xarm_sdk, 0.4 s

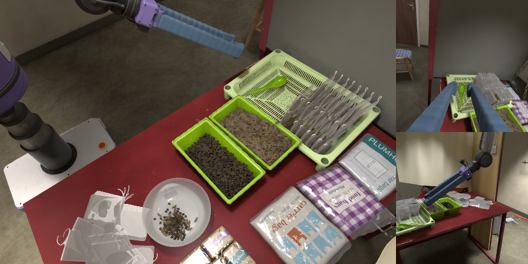R 730 -555 219, 75 -32 -58, -27 -95 17, 38. Camera 272 -1073 774, 28 48 -83, 80 -59 -7
arm.set_servo_cartesian([729.5, -554.7, 219.4, 163.9, -52.5, -3.2])
arm.set_gripper_position(170)

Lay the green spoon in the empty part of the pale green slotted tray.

finish()
